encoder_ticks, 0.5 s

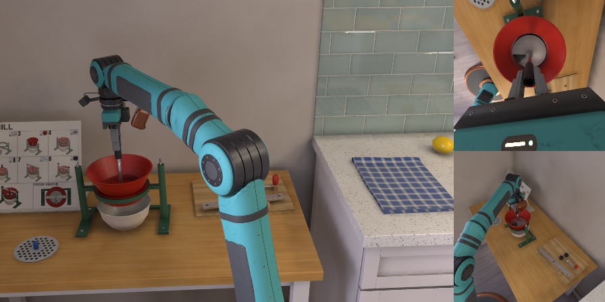R joints -26 10 78 0 92 126, 689 305 276, 0 0 -100, 99 -17 0, 20. Camera -683 284 902, 88 -20 -44, -23 -97 0
1753,2162,2933,2047,3095,3480,20

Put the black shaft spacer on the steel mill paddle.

1753,2160,2953,2047,3078,3479,0
